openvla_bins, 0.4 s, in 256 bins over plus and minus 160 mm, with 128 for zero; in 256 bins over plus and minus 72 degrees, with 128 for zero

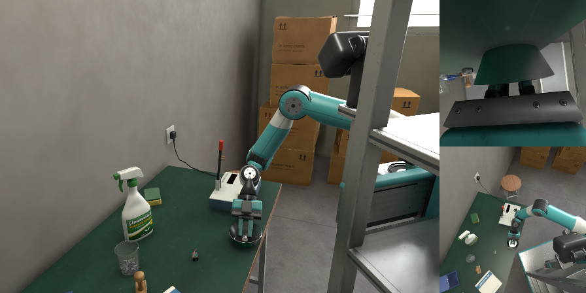R 81 276 986, -11 92 -37, 99 6 -15, 17. Camera 1355, -1 -92 -39

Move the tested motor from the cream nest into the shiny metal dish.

128 127 128 128 128 128 87
